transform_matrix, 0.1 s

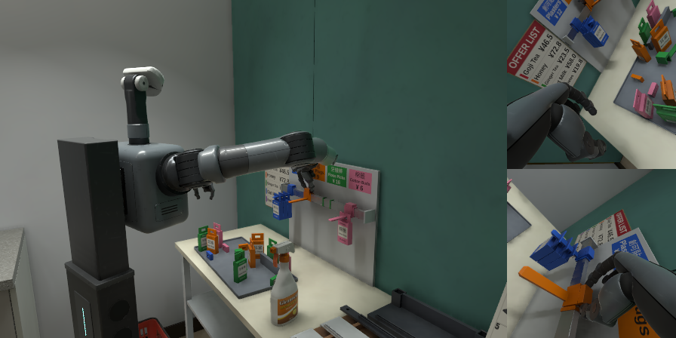R 696 -211 318, 35 -10 -93, 51 85 10, 15, tips 16 25 123, 25 67 125, 6 45 64, -14 43 57. L 542 279 231, 13 12 -98, -70 71 -1, 28, tips 17 -16 124, 26 -76 125, 6 -44 75, -13 -40 66. Base. Camera -526 -975 667, 74 65 -18, 66 -75 -2
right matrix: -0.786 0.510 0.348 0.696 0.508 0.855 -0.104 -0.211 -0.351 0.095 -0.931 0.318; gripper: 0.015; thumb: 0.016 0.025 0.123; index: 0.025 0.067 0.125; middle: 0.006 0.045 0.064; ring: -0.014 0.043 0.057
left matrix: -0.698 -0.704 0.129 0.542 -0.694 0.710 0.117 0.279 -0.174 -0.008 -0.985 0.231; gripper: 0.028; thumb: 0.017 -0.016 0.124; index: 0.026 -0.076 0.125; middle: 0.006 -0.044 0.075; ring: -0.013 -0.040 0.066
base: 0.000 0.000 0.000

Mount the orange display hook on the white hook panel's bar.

right matrix: -0.787 0.510 0.347 0.696 0.509 0.855 -0.104 -0.211 -0.350 0.095 -0.932 0.312; gripper: 0.000; thumb: 0.020 0.038 0.120; index: 0.024 0.054 0.122; ring: -0.013 0.043 0.057
left thumb: 0.016 -0.016 0.124; index: 0.027 -0.077 0.125
